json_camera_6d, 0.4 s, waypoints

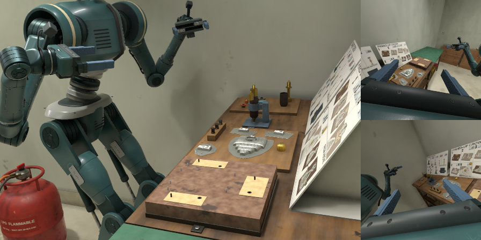R -214 -167 952, 81 -17 56, 57 43 -70, 110. L 44 -352 1394, 9 37 -93, -98 20 -1, 110. Base. Camera 448, -7 -95 -31
{"right": {"position": [-0.214, -0.167, 0.952], "rotation": [0.122, -0.888, -0.443, 0.568, 0.429, -0.703], "gripper": 0.110}, "left": {"position": [0.044, -0.352, 1.394], "rotation": [-0.182, -0.908, -0.378, -0.979, 0.203, -0.015], "gripper": 0.110}, "base": [0.000, 0.000, 0.000]}

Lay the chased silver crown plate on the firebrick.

{"right": {"position": [-0.214, -0.167, 0.952], "rotation": [0.122, -0.888, -0.443, 0.568, 0.429, -0.703], "gripper": 0.110}, "left": {"position": [0.044, -0.352, 1.394], "rotation": [-0.182, -0.908, -0.378, -0.979, 0.203, -0.015], "gripper": 0.110}, "base": [0.009, -0.006, 0.004]}
